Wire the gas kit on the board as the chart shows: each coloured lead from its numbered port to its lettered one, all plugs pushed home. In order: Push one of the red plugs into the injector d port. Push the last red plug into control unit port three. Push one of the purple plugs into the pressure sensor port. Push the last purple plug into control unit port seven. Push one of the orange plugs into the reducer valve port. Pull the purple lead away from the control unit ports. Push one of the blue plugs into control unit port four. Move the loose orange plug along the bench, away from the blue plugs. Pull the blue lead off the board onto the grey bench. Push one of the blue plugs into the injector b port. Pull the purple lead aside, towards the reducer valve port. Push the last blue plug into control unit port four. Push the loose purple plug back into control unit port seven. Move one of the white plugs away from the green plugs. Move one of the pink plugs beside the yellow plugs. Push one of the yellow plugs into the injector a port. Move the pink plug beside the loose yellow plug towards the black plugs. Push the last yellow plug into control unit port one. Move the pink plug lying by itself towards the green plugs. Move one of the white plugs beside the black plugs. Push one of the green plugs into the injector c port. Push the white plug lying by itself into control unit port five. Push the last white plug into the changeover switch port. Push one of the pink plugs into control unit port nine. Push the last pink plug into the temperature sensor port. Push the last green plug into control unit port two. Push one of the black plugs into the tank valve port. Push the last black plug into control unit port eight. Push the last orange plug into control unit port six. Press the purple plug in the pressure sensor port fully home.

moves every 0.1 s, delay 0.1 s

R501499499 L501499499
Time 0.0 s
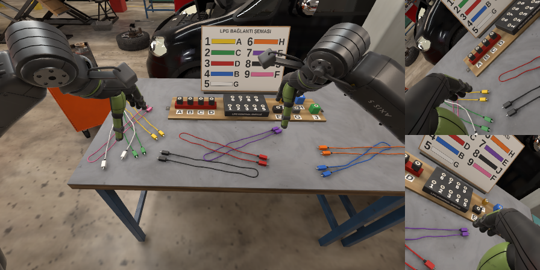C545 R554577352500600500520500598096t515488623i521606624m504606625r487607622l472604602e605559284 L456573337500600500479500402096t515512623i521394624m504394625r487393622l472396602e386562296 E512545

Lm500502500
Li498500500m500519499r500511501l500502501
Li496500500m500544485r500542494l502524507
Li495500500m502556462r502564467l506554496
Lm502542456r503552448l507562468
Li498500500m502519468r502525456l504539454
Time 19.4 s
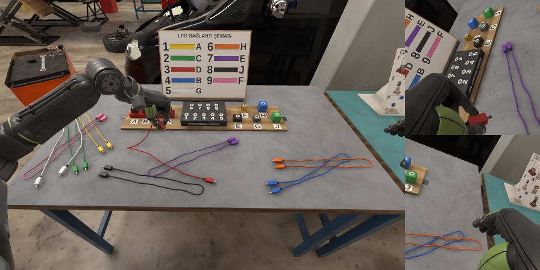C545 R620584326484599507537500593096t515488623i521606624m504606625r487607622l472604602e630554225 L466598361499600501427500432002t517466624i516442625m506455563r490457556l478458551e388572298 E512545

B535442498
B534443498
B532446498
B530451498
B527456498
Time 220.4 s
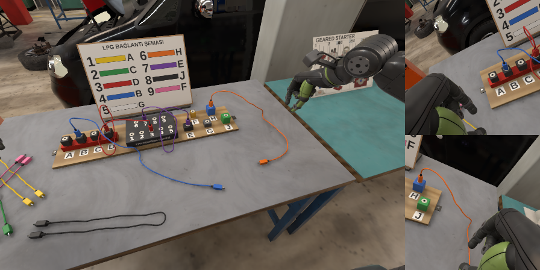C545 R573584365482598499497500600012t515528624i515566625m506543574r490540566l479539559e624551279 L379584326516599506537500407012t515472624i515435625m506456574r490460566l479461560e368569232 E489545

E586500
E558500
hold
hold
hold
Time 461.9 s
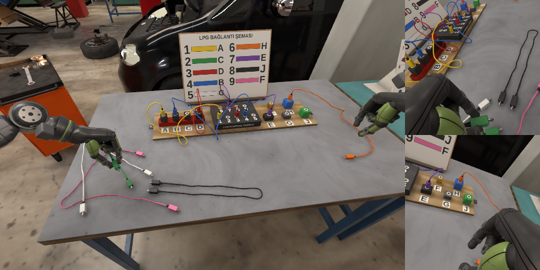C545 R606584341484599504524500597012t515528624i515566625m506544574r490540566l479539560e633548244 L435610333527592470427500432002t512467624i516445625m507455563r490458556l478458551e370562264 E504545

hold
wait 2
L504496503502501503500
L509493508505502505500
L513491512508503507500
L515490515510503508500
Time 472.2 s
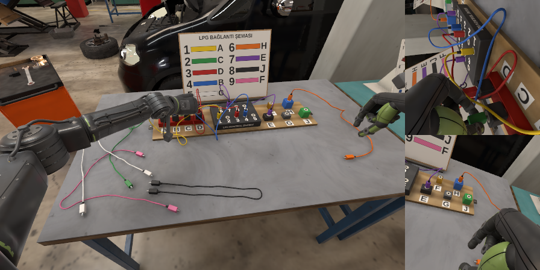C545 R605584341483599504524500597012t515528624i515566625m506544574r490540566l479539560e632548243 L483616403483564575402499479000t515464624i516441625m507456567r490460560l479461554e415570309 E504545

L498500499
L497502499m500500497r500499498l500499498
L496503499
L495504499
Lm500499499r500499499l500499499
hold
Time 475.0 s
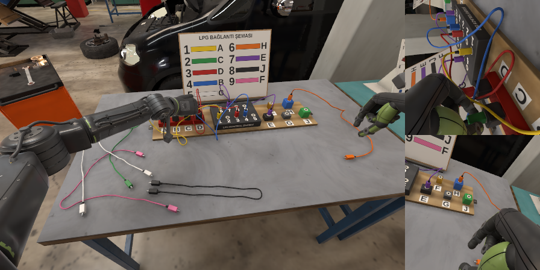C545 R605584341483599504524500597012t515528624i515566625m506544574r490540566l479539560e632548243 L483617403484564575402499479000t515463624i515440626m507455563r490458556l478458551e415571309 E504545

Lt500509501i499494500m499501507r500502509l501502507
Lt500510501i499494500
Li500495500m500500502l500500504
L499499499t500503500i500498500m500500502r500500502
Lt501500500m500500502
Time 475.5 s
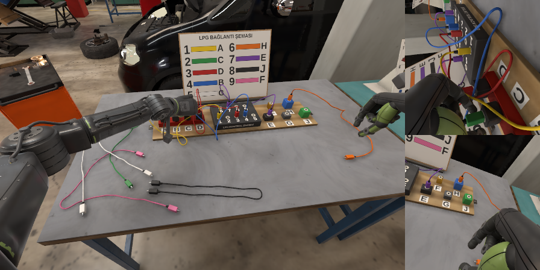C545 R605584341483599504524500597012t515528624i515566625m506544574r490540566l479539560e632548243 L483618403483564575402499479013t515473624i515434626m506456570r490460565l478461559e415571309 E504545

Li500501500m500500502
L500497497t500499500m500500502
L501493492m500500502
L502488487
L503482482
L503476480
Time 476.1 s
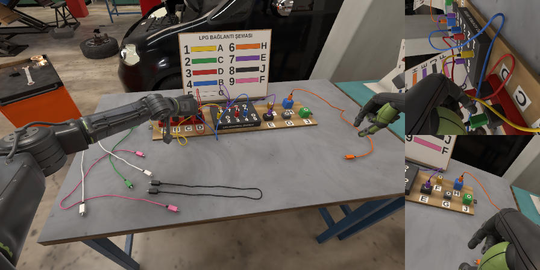C545 R605584341483599504524500597012t515528624i515566625m506544574r490540566l479539560e632548243 L483615400483564575402499479011t515472624i515434626m506457574r490460566l478461559e413571308 E504545

L503471481
L502471486
L501476493
L498480497498500499500
L495476497494499498500e497479502
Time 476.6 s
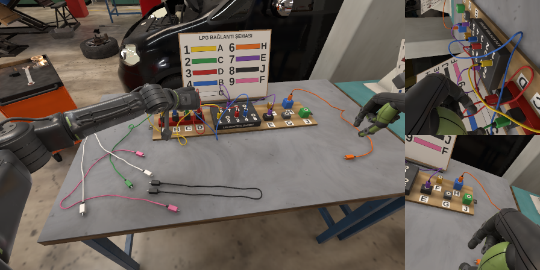C545 R606584341483599504524500597012t515528624i515566625m506544574r490540566l479539560e632548244 L485602392483564575402499479011t515472624i515435626m506457574r490460566l478461559e408566307 E504545

L487480491489498498500
L477491482485498497500
L468501473483498495500
L463505468482498495500
L460507467481498495500
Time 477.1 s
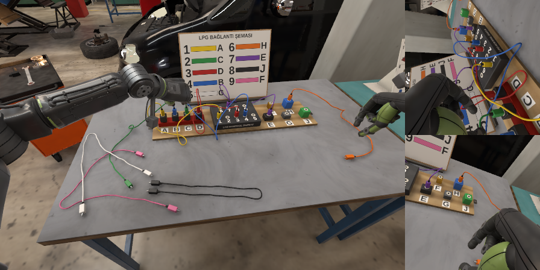C545 R605584341483599504524500597012t515528624i515566625m506544574r490540566l479539560e632548243 L476596384485579559403499476011t515472624i515435626m506457574r490460566l478461559e401558304 E504545

L459508467481498495500
L460509467481497495500
L460509466481497495500
L459509466481498495500
L459509466481498495500
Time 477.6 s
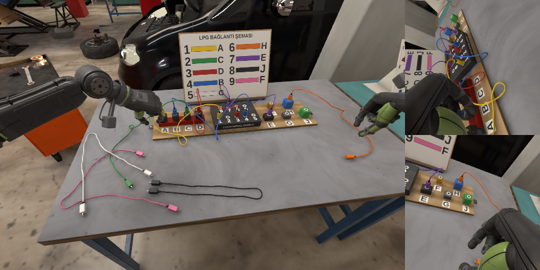C545 R606584341483599504524500597012t515528624i515566625m506544574r490540566l479539560e632548244 L455601366492596528404500472011t515472624i515435626m506457574r490460566l478461559e386558291 E504545

L459509467481497494500
L459510467481497494500e484498477
L458510467481498494500
L459510467482498494500
L459511466481497494500
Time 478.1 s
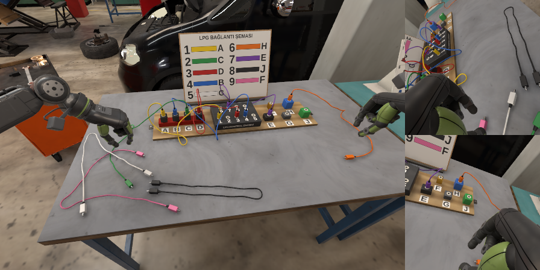C545 R606584341483599504524500597012t515528624i515566625m506544574r490540566l479539560e633548244 L434606347502600494405500469011t515472624i515435626m506457574r490460566l478461559e376558278 E504545

L459510466481497494500
L459510466482498494500
L460511467482498494500
L465512471482498494500
L473514477482498494500
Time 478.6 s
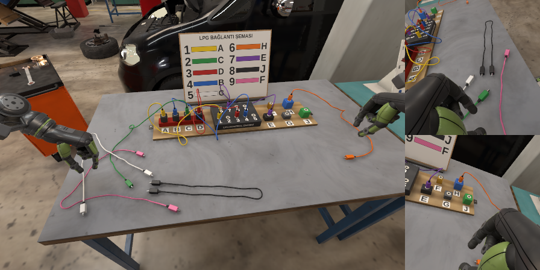C545 R606584341484599504524500597012t515528624i515566625m506544574r490540566l479539560e633548244 L413612327515591462407500464011t515472624i515435626m506457574r490460566l478461559e371559267 E504545

L483519484484498494500
L493526491488499495500
L499526495492499497500
L501519497
L501511497
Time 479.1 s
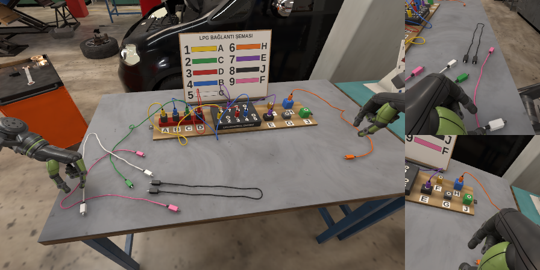C545 R606584341484599504524500597012t515528624i515566625m506544574r490540566l479539560e633548244 L405623319525577441408500461011t515472624i515435626m506457574r490460566l478461559e374565271 E504545

hold
hold
hold
hold
hold
hold
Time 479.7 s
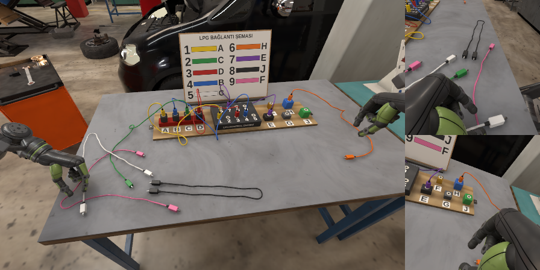C545 R606584341484599504524500597012t515528624i515566625m506544574r490540566l479539560e633548244 L405626319525576440408500461011t515472624i515435626m506457574r490460566l478461559e374566271 E504545

L501499500
hold
hold
hold
L503502493
L506506488
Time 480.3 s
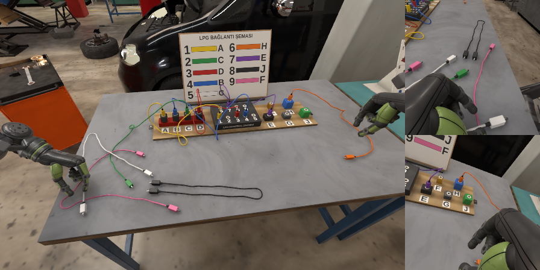C545 R606584341484599504524500597012t515528624i515566625m506544574r490540566l479539560e633548244 L406626319525576441408500461011t515472624i515435626m506457574r490460566l478461559e374566271 E504545

L506507485e495495491
L505507486
L505508489501499500500
L504509491
L503508492
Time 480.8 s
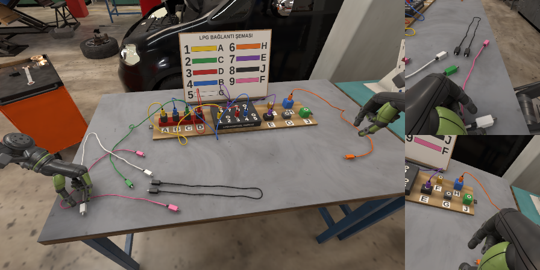C545 R606583342484599504524500597012t515528624i515566625m506544574r490540566l479539560e633548244 L409631312525577441408500460011t515472624i515435626m506457574r490460566l478461559e372564267 E504545

L502506493
L501504495
L501502497
L501501498
hold
Lt500495500i500505500
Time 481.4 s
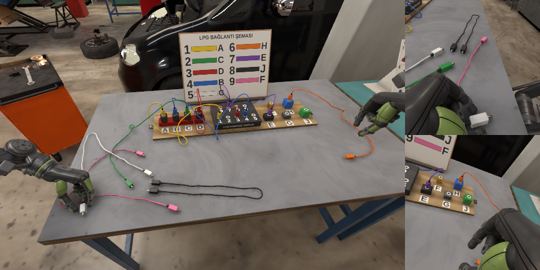C545 R606583342484599504524500597012t515528624i515566625m506544574r490540566l479539560e633548244 L410633310525577441408500460012t515472624i515435626m506457574r490460566l478461559e371565265 E504545

hold
Li500506500
Lt500494500i501507500
Li501507500
Lt500495500i501508500
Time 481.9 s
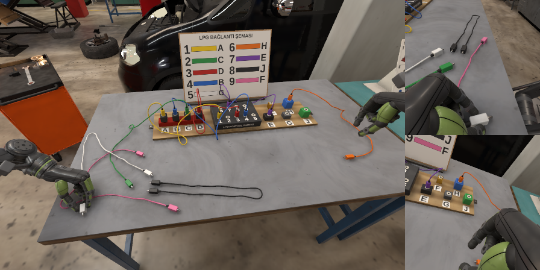C545 R606583342484599504524500597012t515528624i515566625m506544574r490540566l479539560e633548244 L410633310526577441408500460004t516467625i516440626m506457574r490460566l478461559e371565265 E504545

Lt500493498i501509497
Lt501482493i503520491m500500498r500500497l501500498
Lt503471487i506529485m500500497
Lt503468485i506530484m500500497r500500497l501499497
Lt503468485i506530484m500500497r500500497l501500497
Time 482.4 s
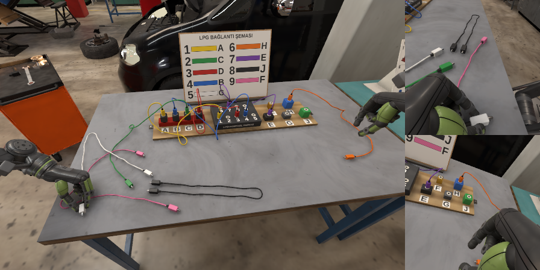C545 R606583342484599504524500597012t515528624i515566625m506544574r490540566l479539560e633548244 L410634310526577441408500460001t516466624i516443626m506457572r490460564l479461557e371565265 E504545

Lt503469486m500500497r500500497
Lm500500497r500500497l500500498
Lm500500497r500500497l500500498
hold
L500498498m500500497r500499497l500499498
L502490498502500501500
L504480499504500502500t502472488i505528487m500500497l500499498
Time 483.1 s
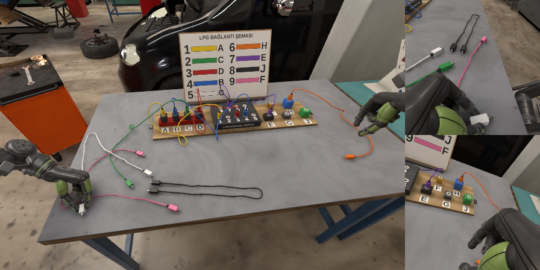C545 R606583342484599504524500597012t515528624i515566625m506544574r490540566l479539560e633548244 L410634310525577441408500460001t516465624i516443626m506456567r490460559l479460553e371565265 E504545

L508470500507499503500t501480493i503520492m500500497r500499498
L511464502509498504500t501485495i502515495m500499498l500499499
L516460504511497505500i503516494r500499499
L521459506513496506500m500499499r499498499
L525458508514495507500
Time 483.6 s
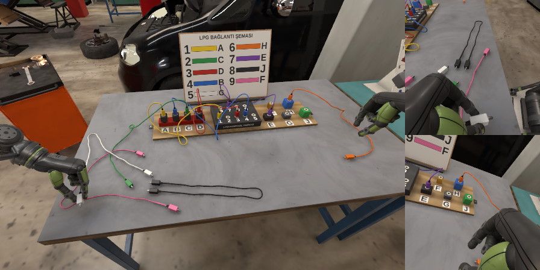C545 R606583341484599504524500597012t515528624i515566625m506544574r490540566l479539560e633548244 L415618312521586453409499458002t515465624i516442626m507455563r490459556l478459551e368557256 E504545

L526459510514495507500
L528461510515495507500
L529464510515495508500
L531470511515496508500
L533476512515497508500
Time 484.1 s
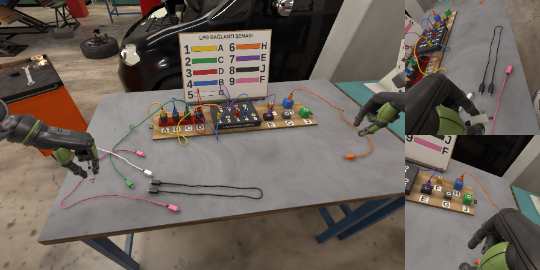C545 R606583342484599504524500597012t515528624i515566625m506544574r490540566l479539560e633548244 L429597318511597480414499449002t515466624i516442626m507455562r490457556l478458551e367553251 E504545

L535480512514497509500
L536483512514497509500e507499531
L536485513515498509500
L536485512515498509500
L533486511513498508500t503483494i503517493
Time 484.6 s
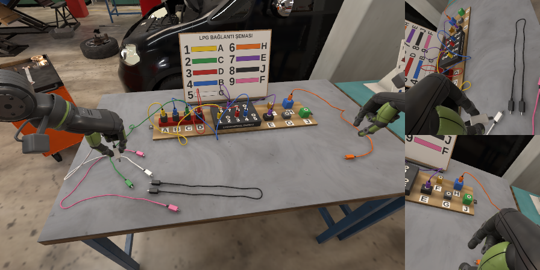C545 R606584342484599504524500597012t515528624i515566625m506544574r490540566l479539560e633548244 L447587326494600507417499445002t515466624i516442626m507455562r490457556l478458551e370553265 E504545

L529487510512498507500t502485495i502516494
L523490507510499506500t502485495
L518492505508499505500
L510495502
L502498500502500501500
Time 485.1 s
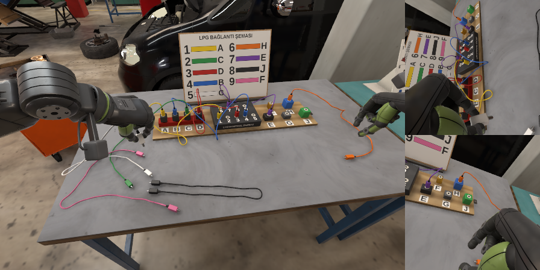C545 R606584341484599504524500597012t515528624i515566625m506544574r490540566l479539560e632548244 L461581332481594527418500442002t516466624i516442626m507455562r490457556l478458551e379552283 E504545

hold
hold
hold
hold
L499500499
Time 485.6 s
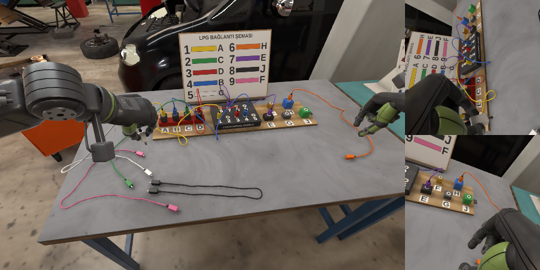C545 R606584341483599504524500597012t515528624i515566625m506544574r490540566l479539560e633548244 L462581332480594528418500442002t516466624i516442626m507455562r490457556l478458551e380552284 E504545

hold
hold
hold
hold
hold
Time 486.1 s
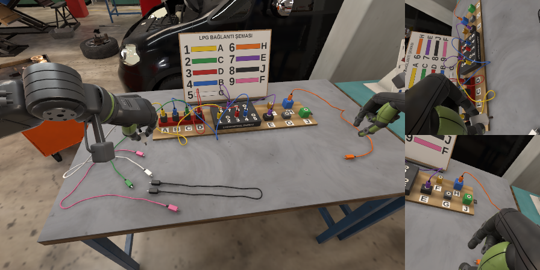C545 R606584341483599504524500597012t515528624i515566625m506544574r490540566l479539560e632548244 L462581332480594528418500442002t516466624i516442626m507455562r490457556l478458551e380552284 E504545

hold
hold
hold
hold
hold
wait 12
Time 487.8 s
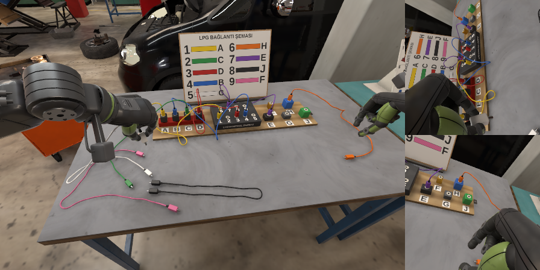C545 R606584341483599504524500597012t515528624i515566625m506544574r490540566l479539560e632548244 L462581332480594528418500442002t516466624i516442626m507455562r490457556l478458551e380552284 E504545

hold
hold
hold
hold
hold
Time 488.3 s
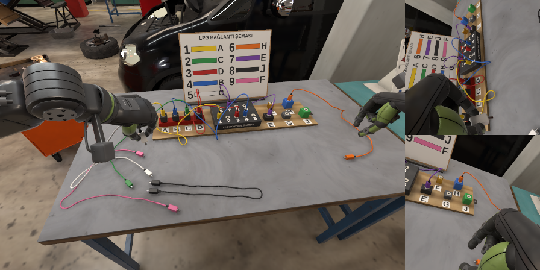C545 R606584341483599504524500597012t515528624i515566625m506544574r490540566l479539560e632548244 L462581332480594528418500442002t516466624i516442626m507455562r490457556l478458551e380552284 E504545

hold
hold
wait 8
B503496494
B509488482
L501500500 B516477466
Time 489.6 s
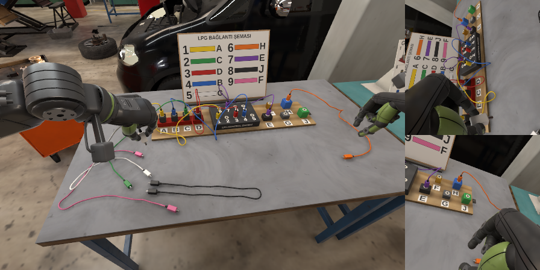C545 R606583342484599504524500597012t515528624i515566625m506544574r490540566l479539560e633548245 L462581333480594528418500442002t516466624i516442626m507455562r490457556l478458551e380552284 E504545

L504500502499500501500 B523468451
B528460440
B531455433
B531454432
B530456434
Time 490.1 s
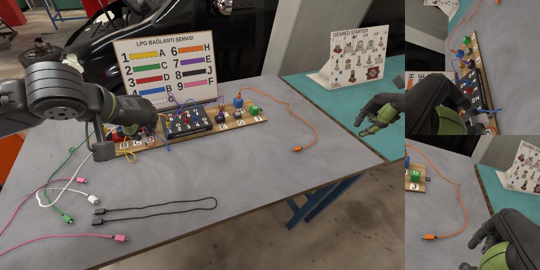C545 R606584341483599504524500597012t515528624i515566625m506544574r490540566l479539560e630548245 L462582332480594527418499442002t516466624i516442626m507455562r490457556l478458551e376552279 E504545

B527461441
B521469453
B515477466
B508488482
hold
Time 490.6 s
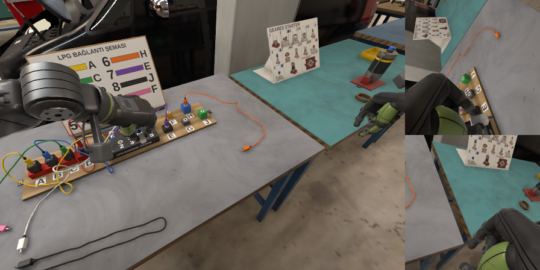C545 R605584341483598504524500597012t515528624i515566625m506544574r490540566l479539560e630548243 L461581332479594528418499442002t516466624i516442626m507455562r490457556l478458551e377552282 E504545

hold
hold
hold
hold
hold
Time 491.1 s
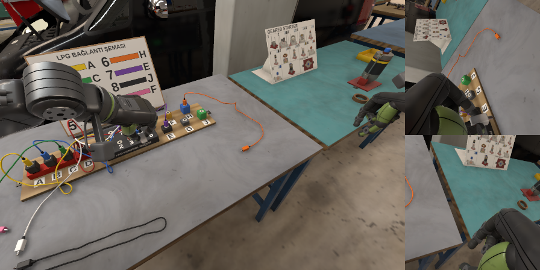C545 R606583342484599504524500597012t515528624i515566625m506544574r490540566l479539560e633548244 L462581332480594528418499442002t516466624i516442626m507455562r490457556l478458551e380552284 E504545

hold
hold
hold
hold
hold
